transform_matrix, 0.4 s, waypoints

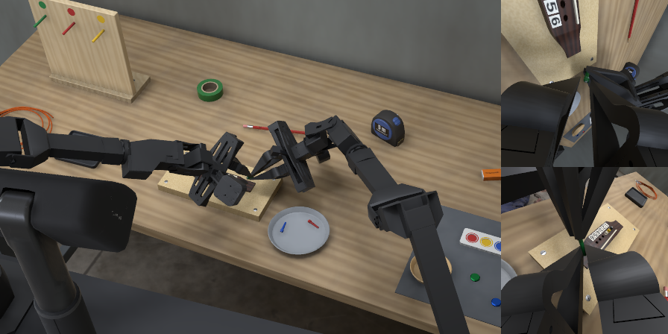R 454 26 62, -30 78 -55, 63 60 50, 3. L 427 36 81, 53 -45 -72, 61 -39 69, 14. Camera -628 -434 1314, 64 28 -72, 32 -94 -8
right matrix: -0.718 0.628 -0.302 0.454 0.194 0.597 0.779 0.026 0.669 0.500 -0.550 0.062; gripper: 0.003
left matrix: 0.590 0.612 0.527 0.427 0.805 -0.387 -0.450 0.036 -0.071 0.690 -0.720 0.081; gripper: 0.014

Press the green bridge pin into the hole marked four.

right matrix: -0.717 0.628 -0.303 0.454 0.195 0.598 0.778 0.026 0.669 0.499 -0.551 0.062; gripper: 0.000
left matrix: 0.589 0.611 0.529 0.427 0.805 -0.388 -0.449 0.036 -0.069 0.690 -0.720 0.081; gripper: 0.000
